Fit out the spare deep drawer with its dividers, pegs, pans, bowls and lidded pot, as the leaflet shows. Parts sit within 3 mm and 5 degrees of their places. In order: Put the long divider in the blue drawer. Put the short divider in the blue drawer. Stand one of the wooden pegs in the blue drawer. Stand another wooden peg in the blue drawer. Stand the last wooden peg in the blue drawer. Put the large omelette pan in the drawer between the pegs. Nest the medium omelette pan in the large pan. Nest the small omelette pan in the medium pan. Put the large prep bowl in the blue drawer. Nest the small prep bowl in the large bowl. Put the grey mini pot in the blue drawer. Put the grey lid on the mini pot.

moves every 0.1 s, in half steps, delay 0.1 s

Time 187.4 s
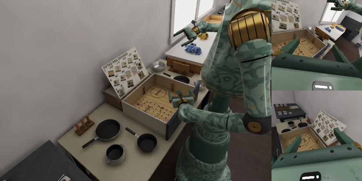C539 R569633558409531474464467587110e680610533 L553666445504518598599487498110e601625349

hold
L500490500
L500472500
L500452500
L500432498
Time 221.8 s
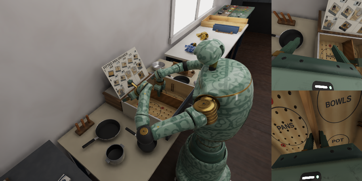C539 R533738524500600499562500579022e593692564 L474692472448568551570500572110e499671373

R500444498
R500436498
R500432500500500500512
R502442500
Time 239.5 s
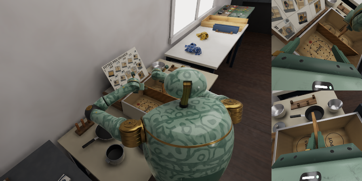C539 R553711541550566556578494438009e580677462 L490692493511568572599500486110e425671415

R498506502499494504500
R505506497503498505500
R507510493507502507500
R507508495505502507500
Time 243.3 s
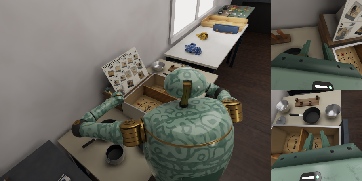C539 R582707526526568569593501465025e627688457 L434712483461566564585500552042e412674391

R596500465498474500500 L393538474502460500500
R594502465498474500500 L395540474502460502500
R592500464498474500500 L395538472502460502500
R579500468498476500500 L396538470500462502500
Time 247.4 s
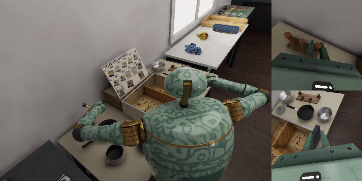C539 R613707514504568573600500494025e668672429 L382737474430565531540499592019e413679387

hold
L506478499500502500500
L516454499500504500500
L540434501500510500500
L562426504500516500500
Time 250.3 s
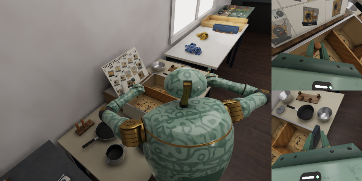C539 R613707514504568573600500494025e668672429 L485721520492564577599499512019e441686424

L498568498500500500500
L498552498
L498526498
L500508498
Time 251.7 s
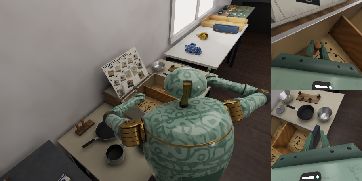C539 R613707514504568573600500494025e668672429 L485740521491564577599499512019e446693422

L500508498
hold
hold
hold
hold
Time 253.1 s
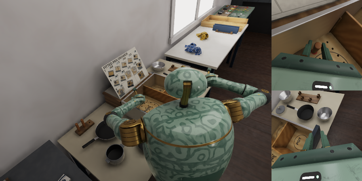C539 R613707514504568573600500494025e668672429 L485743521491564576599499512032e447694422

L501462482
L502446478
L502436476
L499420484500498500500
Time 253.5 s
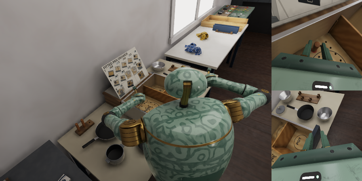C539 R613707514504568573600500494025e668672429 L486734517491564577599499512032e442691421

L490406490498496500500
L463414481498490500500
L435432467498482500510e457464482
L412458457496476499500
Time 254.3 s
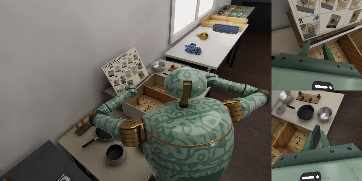C539 R613707514504568573600500494025e668672429 L460712503474566570593499536042e425681410

L396502446494470499500
L398500446496472497500
L398500446496472497500
L400500447496472499500
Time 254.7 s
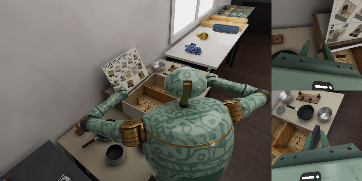C539 R613707514504568573600500494025e668672429 L438713492461569561584499555042e416678398

L400502447496470499500
L402502447496470497500
L402506447496472497500
L402516447496472497500
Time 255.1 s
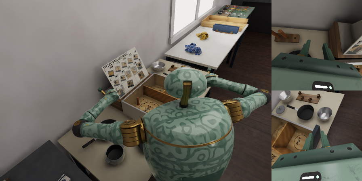C539 R613707514504568573600500494025e668672429 L416713481450571550570499571042e411674387

L404524447498472498500
L408532450498474498500
L410540450498474498500
L415546452498476498500
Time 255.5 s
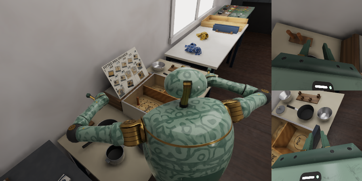C539 R613707514504568573600500494025e668672429 L396719471443573538555499584042e409672379

L421548455498478498500
L439542466498482500500
L460530476498488500500
L482514488498494500500
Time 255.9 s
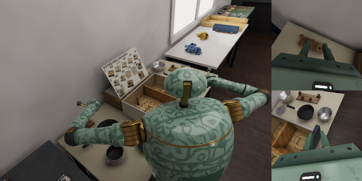C539 R613707514504568573600500494025e668672429 L382728463440574529542499591042e408672376

hold
hold
L496516501
L489534504
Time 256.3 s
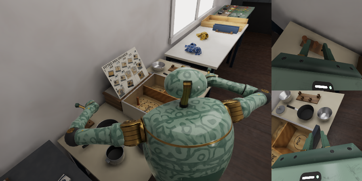C539 R613707514504568573600500494025e668672429 L379730462439575527540500592042e409673377

L485544505502500498500
L484546507
L487542506502502500500e506510513
L489534504500502500500
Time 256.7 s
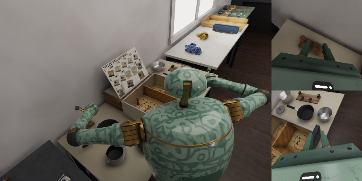C539 R613707514504568573600500494025e668672429 L376739463439575527540499592042e410676379

L493518503
L500506500
hold
hold
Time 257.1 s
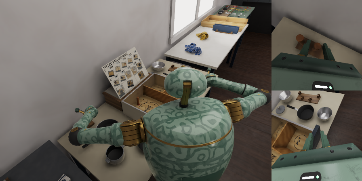C539 R613707514504568573600500494025e668672429 L375744464440575527541499591042e411677381

hold
L500500500500500500460
L500500500500500500460
L500498500500500500466
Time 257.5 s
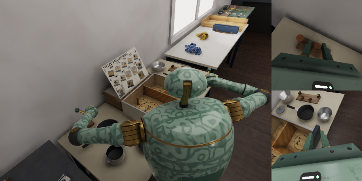C539 R613707514504568573600500494025e668672429 L375744464440575527541499591019e411677381

hold
L500488498
L500472498
L500454500
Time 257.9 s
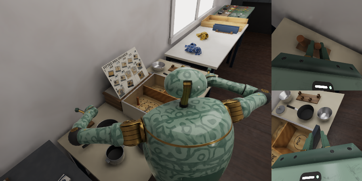C539 R613707514504568573600500494025e668672429 L375741464440575528541499591019e410676380

L500440500
L500438500
L500448500
L498466498
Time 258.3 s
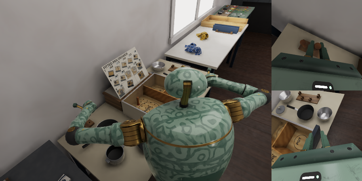C539 R613707514504568573600500494025e668672429 L375729464440575527541499591019e409672378

hold
hold
hold
hold
hold
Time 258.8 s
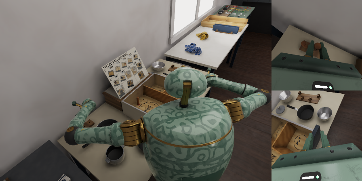C539 R613707514504568573600500494025e668672429 L375727464440575528541499591019e408671377

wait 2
B500497501
B502487504
B504474509
B506461513
B507450516
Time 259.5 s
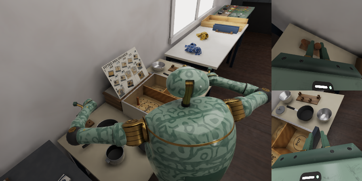C539 R616706517503568573600500496025e675672436 L379728463439575526539499592019e417671378

B508443519
B508440521
B509441520
B508444519
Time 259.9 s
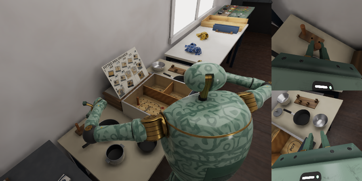C539 R631707530498568573600500502025e694672452 L397727462438575523534499594019e440671379

B507451516
B505461513
B504474509
B502487505
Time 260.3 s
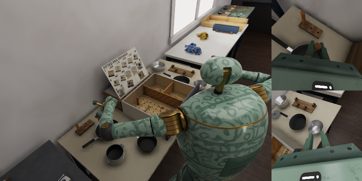C539 R642707540495568573600501506025e707672464 L411727462437575520529499596019e456671381

B500492502
B500486504
B500474509
B501461513
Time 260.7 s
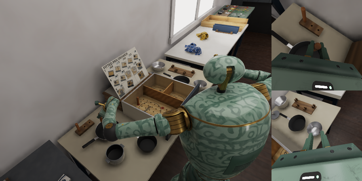C539 R644706543494568573600500508025e712672468 L415728461437575519528499596019e462671381

B501452515
B501446517
B501443519
B501443519
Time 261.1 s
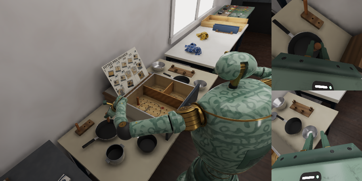C539 R656707552491568572599500512025e728672481 L431728460436575516524499597019e483671382

B501446518
B500452516
B500460513
B500471509
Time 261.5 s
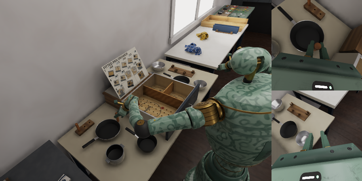C539 R668707563487568572598500517025e742672495 L448727459435575513518499598019e502671383

B500483505
hold
hold
hold
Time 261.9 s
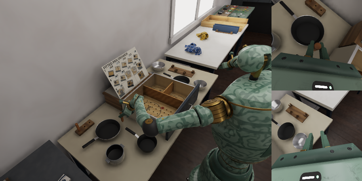C539 R672707566486568572598500519025e745672497 L453727460435575512517499599019e506671384

hold
hold
L512478502500502500500
L526456505
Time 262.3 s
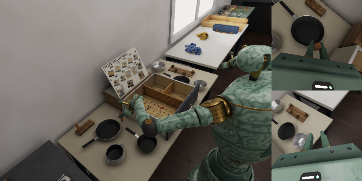C539 R671707566486568572598500519025e745672497 L453727460435575512517499598019e506671384

L539432507500504500500
L551418512500506500500
L559412513500506500500
L564414516500508500500
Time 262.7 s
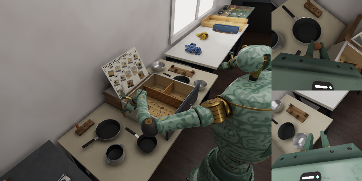C539 R671707566486568572598500519025e745672497 L462712461435575515521499598019e506666381

L574426518500508500500
L586442520500508500500
L598464522500510500500
L603488525500512500500
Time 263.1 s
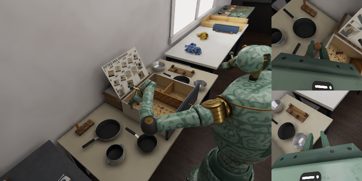C539 R671707566486568572598500519025e745672497 L476699464436574518526499597019e505664382

L603510523498512500500
L598526522498512500500
L578556519500510500500
L558584515500506500500
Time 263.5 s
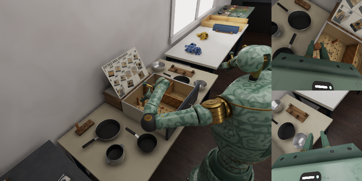C539 R671707566486568572598500519025e745672497 L498700469437574523535500594019e505667389

L543600510500504500500e508538520
L533602506500504500500
L526600503500504498500
L518594501
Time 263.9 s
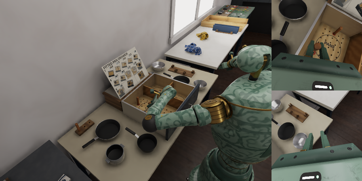C539 R671707566486568572598500519025e745672497 L508722472438574526538500592019e508678394

L512576502
L506554501
L502526498
hold
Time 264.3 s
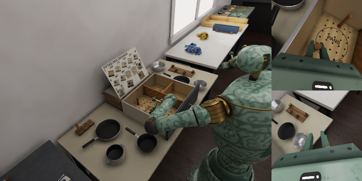C539 R671707566486568572598500519025e745672497 L510737472438574526539500592019e510683395

hold
L500498500
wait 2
L498506500502502502500
L498512500
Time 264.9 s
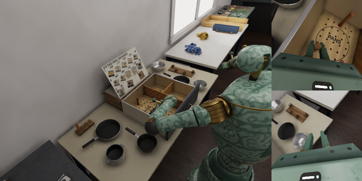C539 R671707566486568572598500519025e745672497 L510737472439574526539499592019e510683395

L498512500
L500512500
L500512498
L500512498
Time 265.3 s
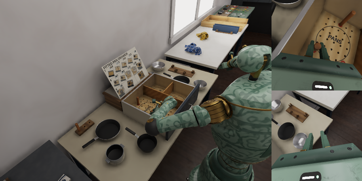C539 R671707566486568572598500519025e745672497 L510740472438574527539499592019e510684395

L500512498
hold
hold
hold
L500504498
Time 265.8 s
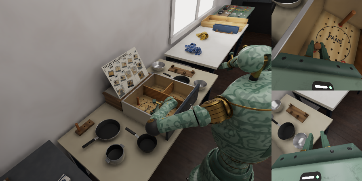C539 R672707566486568572598500519025e745672497 L510740472437573528539499592019e510685395

L500498498
L498494500
L496494499
L498500500
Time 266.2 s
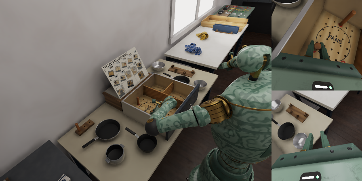C539 R671707566486568572598500519025e745672497 L510740472438574527539499592019e510684395

L500506500
L500510500
L500512498
hold
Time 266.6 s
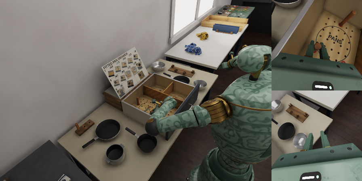C539 R672706566486568572598500519025e745672497 L509740472438573527539499592019e510684395

hold
hold
hold
L500504500
L500498498
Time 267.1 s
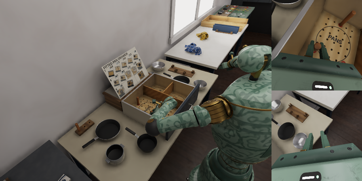C539 R672707566486568572598500519025e745672497 L509740472438573527539499592019e510685395

L503494496
L507494495
L507500497
L502508498
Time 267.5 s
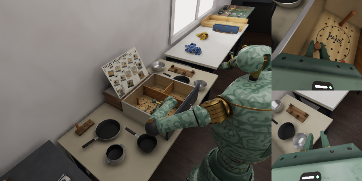C539 R671707566486568572598500519025e745672497 L510740472438574527539499592019e510684395

L500510498
L500510498
L500508498
hold
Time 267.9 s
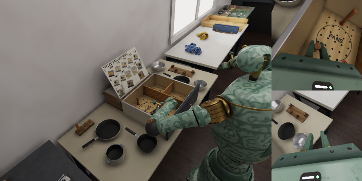C539 R671707566486568572598500519025e745672497 L510742472438573527539499592019e510685394

hold
hold
L502506498
L502512498
L500512498
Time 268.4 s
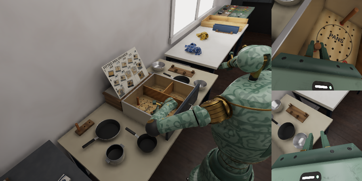C539 R671707566486568572598500519025e745672497 L510743472438573527539499592019e511686395

L500506498500500500513
L500504498
hold
hold
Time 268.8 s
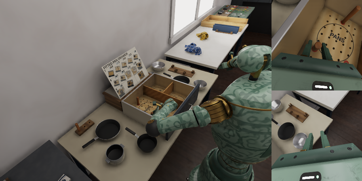C539 R671707566486568572598500519025e745672497 L510744471438573527539499592032e511686395

L502496500
L509480498
L513462494
L516448491
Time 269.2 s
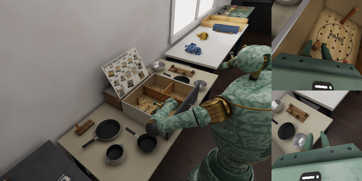C539 R671707566486568572598500519025e745672497 L512740471438573528539499592032e510685394

L518438491
L511422496
L498412500
L469418513499500504500
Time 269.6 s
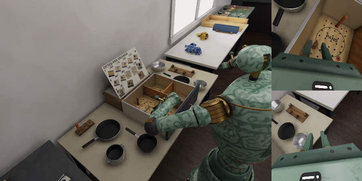C539 R671707566486568572598500519025e745672497 L514725470438573528540499592032e509680394

L443434524501500506510
L418462534502500509500
L406486537504500509500
L403496539506502509500
